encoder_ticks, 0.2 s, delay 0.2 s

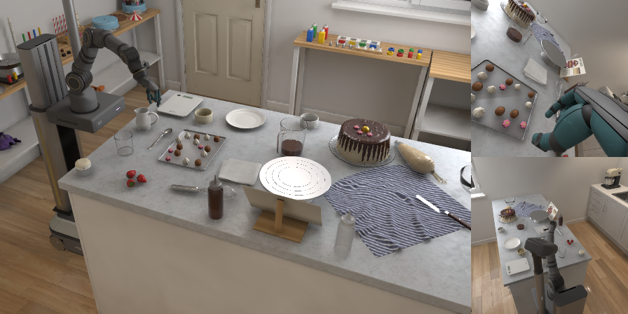R joints -9 25 -39 74 24 50 -15, 579 -154 239, 0 0 -100, 96 -28 0, 18, tips 13 18 104, 13 61 106, 5 37 62. Torso joints 576. Base. Camera 1546 -1639 1162, -30 77 -57, 93 38 1
1943,2328,1609,2890,2320,2621,1876,18,13,18,104,13,61,106,5,37,62,576,0,0,2048

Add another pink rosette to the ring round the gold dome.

2074,2525,1667,2729,2415,2593,1846,19,13,18,104,12,61,106,5,37,62,576,0,0,2048
